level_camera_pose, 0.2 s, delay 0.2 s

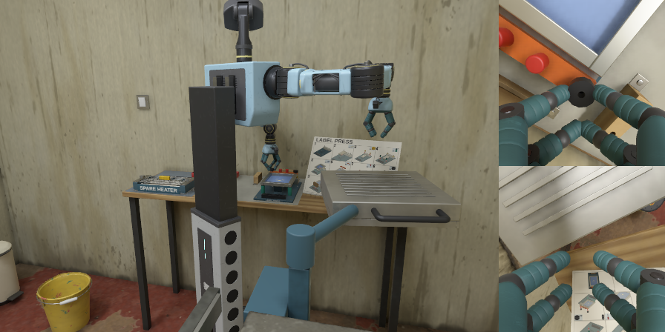R 481 211 1300, 0 100 0, -85 0 53, 21, tips 19 -18 131, 19 18 131, -19 18 131, -19 -18 131. L 107 480 1852, 0 100 0, -94 0 -33, 18, tips 19 16 130, 19 -18 131, -19 -5 126, -19 4 126. Base. Camera 1426, 0 25 97, 100 2 0
R620553575500600500415500553021t500500500i500500500m500500500r500500500 L527620713500600500406500467018t500500500i500500500m500500500r500500500 B500500500

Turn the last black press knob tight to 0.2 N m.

R620553575500600500415500553020t500501500r500501500 L528620713500600500400500490003t500470483i500543469m500530477r500470476
